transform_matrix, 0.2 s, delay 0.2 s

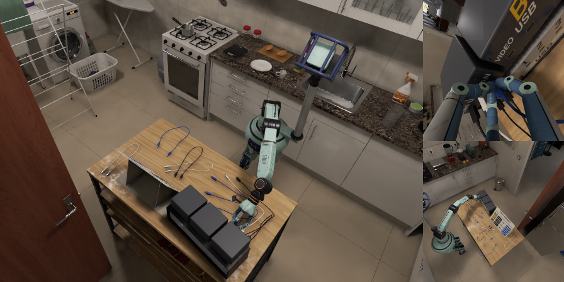R 775 291 157, 78 -6 -62, -62 4 -78, 5, tips 0 -5 140, 13 5 144, -12 4 144. Base. Camera 1500 601 1574, -57 -40 -72, -62 78 6
matrix: -0.073 -0.623 0.779 0.775 -0.997 0.042 -0.060 0.291 0.005 -0.781 -0.624 0.157; gripper: 0.005; thumb: 0.000 -0.005 0.140; index: 0.013 0.005 0.144; middle: -0.012 0.004 0.144
base: 0.000 0.000 0.000

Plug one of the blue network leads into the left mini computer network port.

matrix: -0.073 -0.628 0.775 0.784 -0.997 0.040 -0.062 0.289 0.008 -0.777 -0.629 0.149; gripper: 0.000; thumb: 0.000 0.001 0.137; index: -0.009 -0.005 0.131; middle: 0.010 -0.006 0.130
